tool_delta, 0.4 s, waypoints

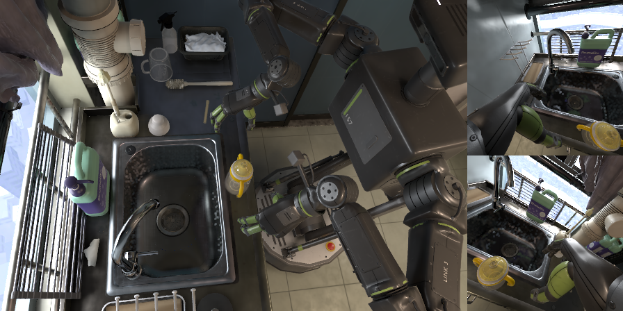R 85 822 491, -1 99 -16, -100 -2 -6, 78, tips 15 0 124, 24 93 125, 6 93 125, -10 41 66, -22 39 60. L 146 793 243, -20 91 37, 74 -11 66, 90, tips 16 5 125, 24 -99 125, 6 -100 126, -10 -40 66, -21 -39 59. Base. Camera 1015, 9 89 44, 99 -10 0

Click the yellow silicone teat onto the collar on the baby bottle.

R490504495499499501501t500500500i500500500m500500500r500500500l500500500 L500499500500500500501t500500500i500500499m500500500r500501500l500500500 B500500500
